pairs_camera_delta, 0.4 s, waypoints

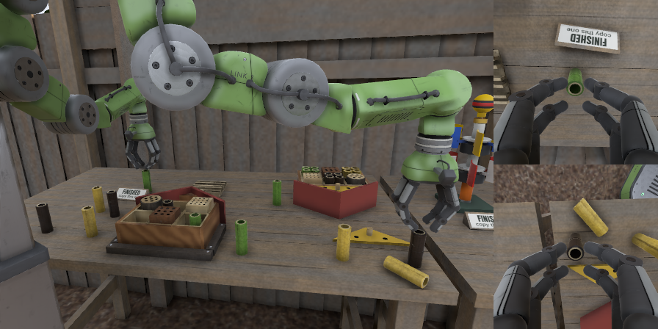R 360 117 622, 2 96 29, -99 -3 16, 22, tips 18 -19 147, 18 19 146, -18 19 146, -18 -19 146. L -369 -2 1085, 3 96 29, -99 -2 16, 21, tips 19 18 146, 18 -18 146, -18 -19 146, -18 18 147. Base. Camera 404, -2 -96 -29

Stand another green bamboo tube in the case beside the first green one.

R: position x=+0 y=+0 z=+0 grip=+1 thumb thumb_x=+0 thumb_y=+0 thumb_z=+0 index index_x=+0 index_y=+0 index_z=+0 middle middle_x=+0 middle_y=+0 middle_z=+0 ring ring_x=+0 ring_y=+0 ring_z=+0 | L: position x=+1 y=+23 z=+7 rotation rx=+0.1 ry=-0.1 rz=+0.1 grip=-10 thumb thumb_x=+0 thumb_y=-5 thumb_z=+0 index index_x=+0 index_y=+5 index_z=+0 middle middle_x=+0 middle_y=+5 middle_z=+0 ring ring_x=+0 ring_y=-7 ring_z=+0
